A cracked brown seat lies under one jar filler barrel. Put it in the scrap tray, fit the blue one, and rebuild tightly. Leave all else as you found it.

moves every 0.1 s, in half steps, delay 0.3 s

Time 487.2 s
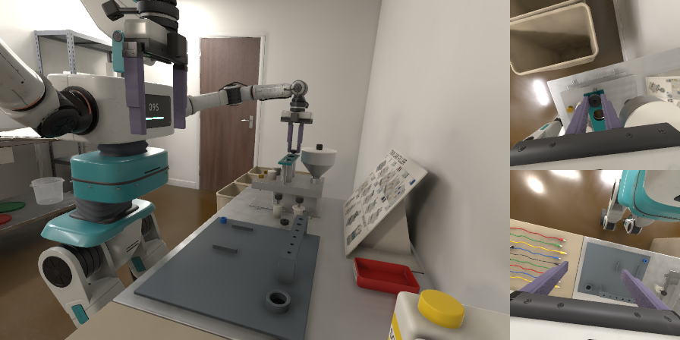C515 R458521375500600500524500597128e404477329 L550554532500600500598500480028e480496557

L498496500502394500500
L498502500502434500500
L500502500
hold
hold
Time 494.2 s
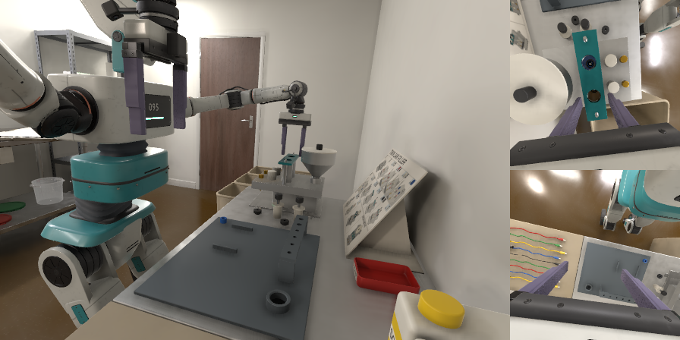C515 R458521375500600500524500597128e404478329 L547557522499600500405499531062e482502557

L500500500500500500460
L500500500500500500460
L500500500500500500460
hold
L500500500500500500460
L500500500500500500490
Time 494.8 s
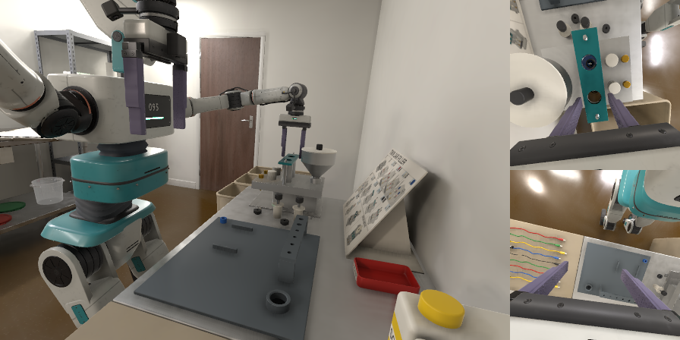C515 R458521375500600500524500597128e404478329 L547557522500600500405500531052e482502557

L500490500500500500490
L500470500500500500490
L500450498
L498440498
L490442483
L474452455
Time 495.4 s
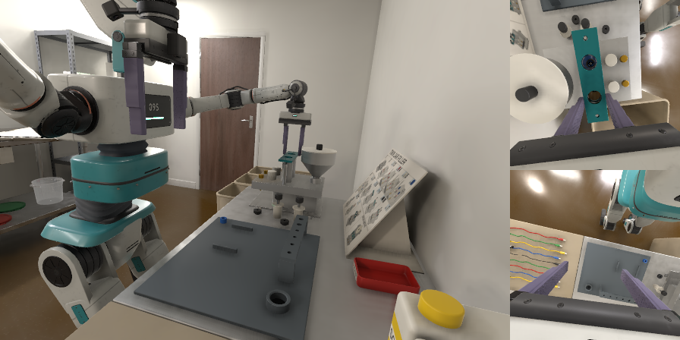C515 R458521375500600500524500597128e404478329 L547552522500600500405500531052e482500556

L459464424e501478488
L447478403e506480482
L440490392e510486477
L438498388e515488469
L438502388e518488463
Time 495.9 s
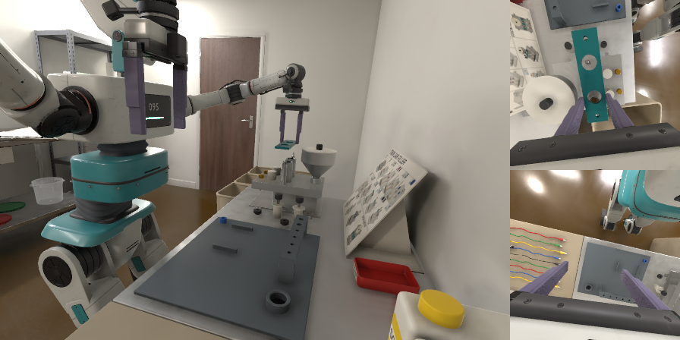C515 R458521375500600500524500597128e404477329 L538540507500600501405500531052e483494553

L438508388e520492458
L438516390e523492448
L438522390e521492444
L440528392e522496438
L442538394e522502434
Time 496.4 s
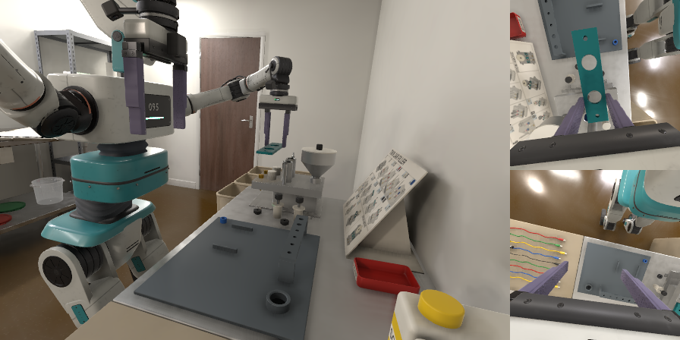C515 R458521375500600500524500597128e404477329 L521542477500600501405500531052e487491541

L443550398e521508432
L447562405e519514429
L454576413
L459592426
L467604441
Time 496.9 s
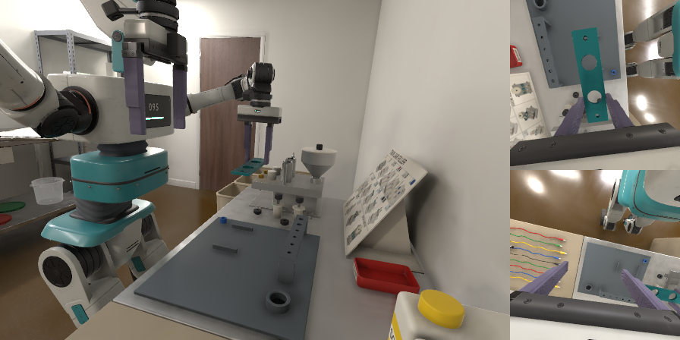C515 R458521375500600500524500597128e405478329 L504554448500600501405500531052e493492522

L476612456
L485608470
L493594485498502500500
L499572494
L500548498
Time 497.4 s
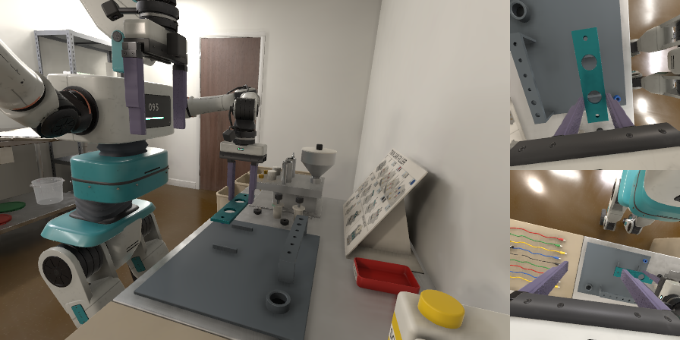C515 R458521375500600500524500597128e404478329 L496583433500600501405499531052e497504507

L500528500
hold
hold
hold
L502506500
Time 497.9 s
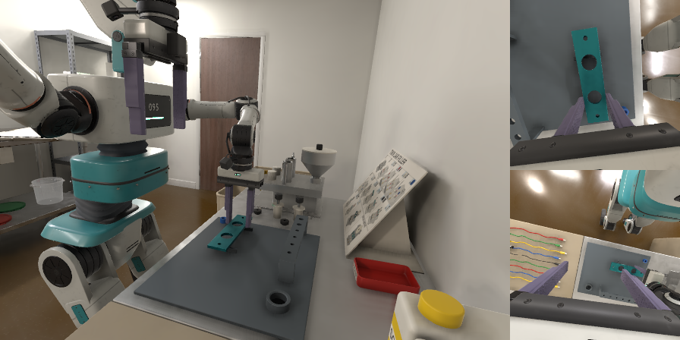C515 R458521375500600500524500597128e404478329 L495595433500600501405500532052e497511506

L502514500
L500518500
L500514500498500500500
L500508500
hold
hold
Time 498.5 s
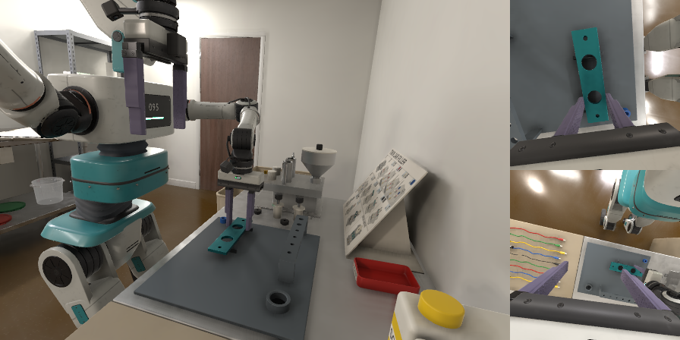C515 R458521375500600500524500597128e404478329 L496598433500600500405500532052e497513505

L500500500500500500511
hold
hold
hold
L500496500
L500480500e500484502
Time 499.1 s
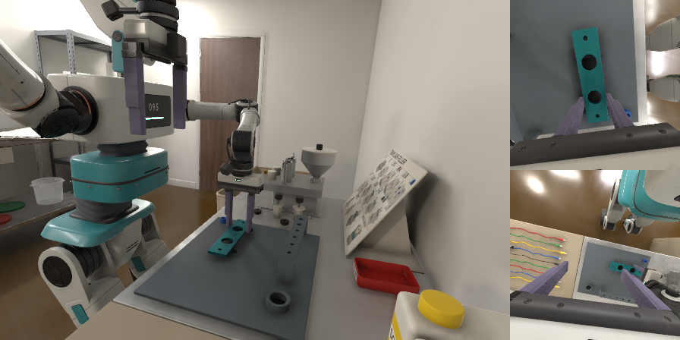C515 R458521375500600500524500597128e404478329 L496599433500600500405500532063e497513506

L500458500e498468502
L502434502500498500500e497462508
L503416508500496500500e497460516
L510396521500490500500e493446527
L515388538502484500500
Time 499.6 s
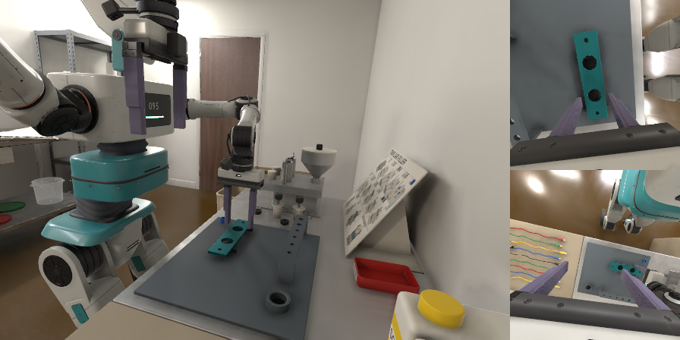C515 R458521375500600500524500597128e404478329 L496592433500600500405500531063e497508507

L520394560502482502500
L520408582500482502500
L516428602500480500500
L513446614502480500500
L515464620502480502500
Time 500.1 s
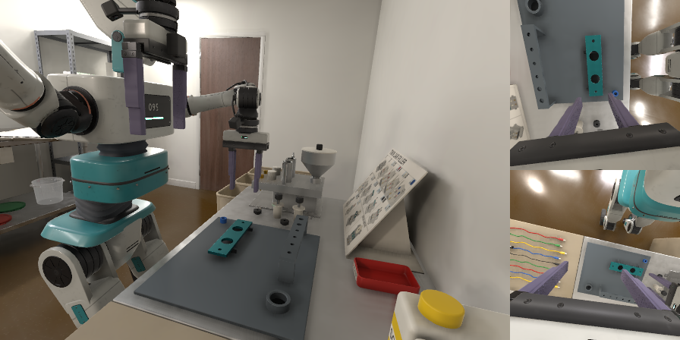C515 R458521375500600500524500597128e404478329 L500564443500600500402500519063e494494521

L518476624502480502500e458502605
L532488624502480500500e455508594
L549494617502480500500e459516576
L568500607502480502500e469520553
L585502596502480500500e481516532
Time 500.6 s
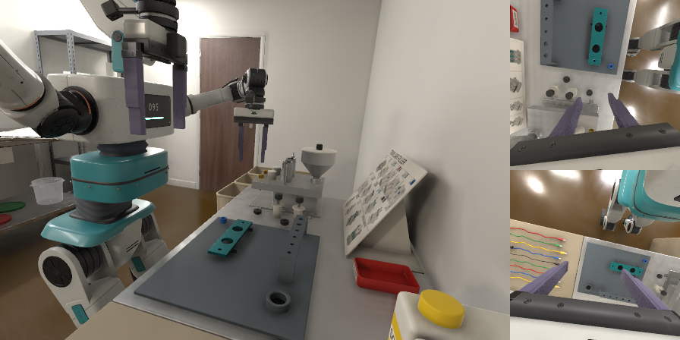C515 R458521375500600500524500597128e404477329 L505552475500600499400500500063e484493550

L596506587502480500500
L601506580502480500500
L601508580504482498500
L593512579504486498500
L570516569502492498500
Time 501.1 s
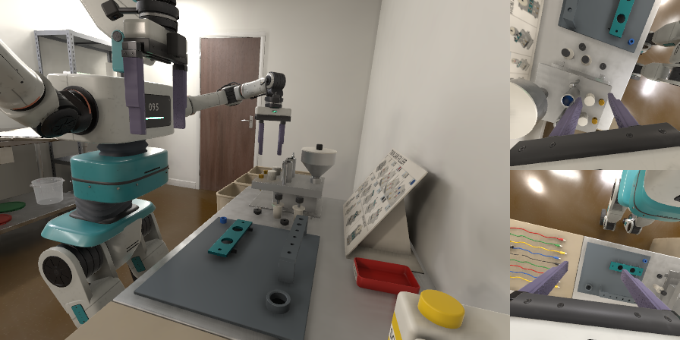C515 R458521375500600500524500597128e404477329 L527552502499600498402499481063e479498559

L547522555502496498500
L525534533
L509546511
L502548500500500498500
L500540498
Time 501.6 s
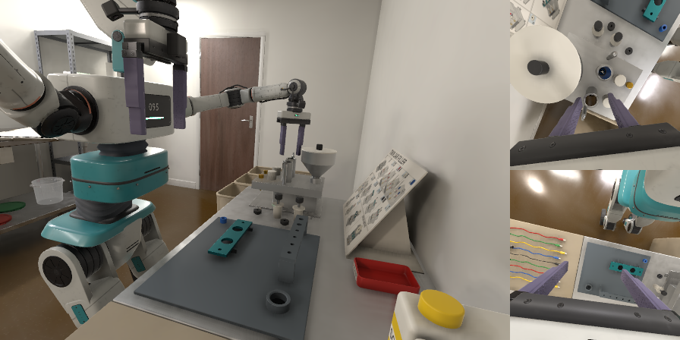C515 R458521375500600500524500597128e404478329 L546556520499600500404499472063e482501556

L500524500
hold
hold
hold
L500498500500500500460
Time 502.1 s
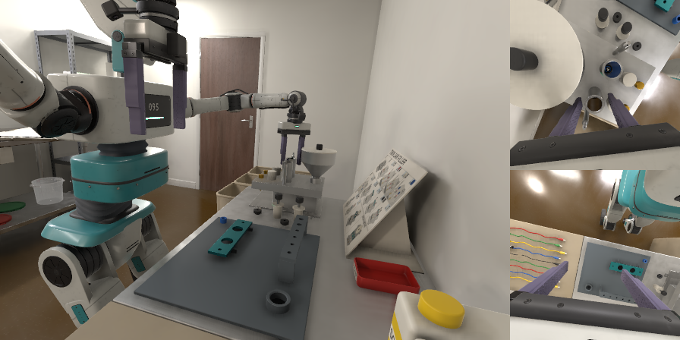C515 R458521375500600500524500597128e404478329 L546566520499600500404499472063e482504558

L500500500500500500460
L500500500500500500460
L500500500500500500460
L500500500500500500490
L500500500500500500490
L500488500500500500490e500490498
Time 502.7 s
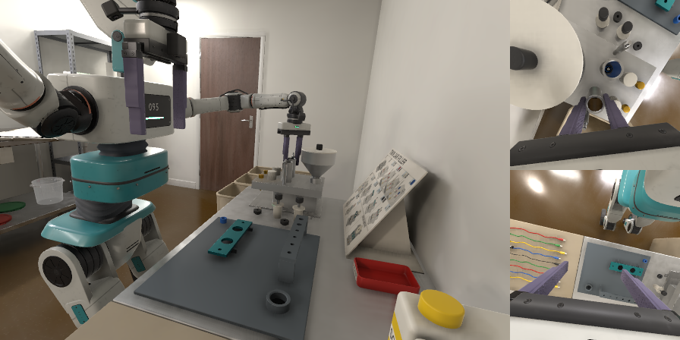C515 R458521375500600500524500597128e404478329 L546565520500600500404500472041e482504558

L500470500e500484496
L500448498e499476494
L498432498
L493420489500502500500
L486406475500508500500
L468404453500514500500
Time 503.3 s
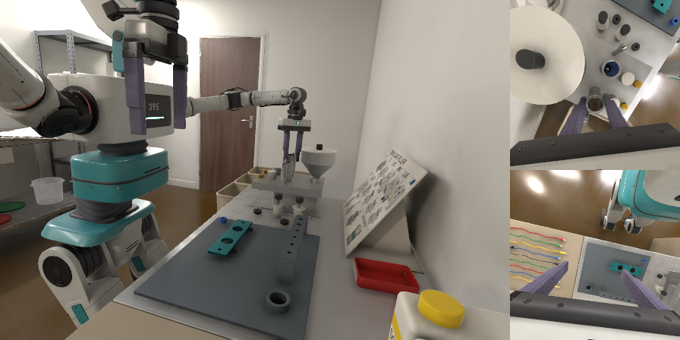C515 R458521375500600500524500597128e404478329 L546558520500600500404500472041e481499557

L446418429500518500500
L432444415502520500500
L425466404500522500500e497470486
L430488395498522500500e500464476
L444506386500522502500e514474457
